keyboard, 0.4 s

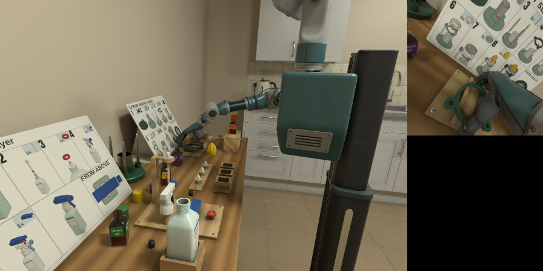R -60 391 1171, 0 100 0, -98 0 21, 96, tips 15 -19 120, 21 110 122, 4 111 123, -12 108 121, -28 104 102. Base. Camera 420, 1 27 96, 100 -3 0

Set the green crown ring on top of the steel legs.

> a1 r14 s2 x1 thumb 0 9 2 index -1 -7 1 middle 1 -8 1 ring 0 -2 0 little 0 -1 1
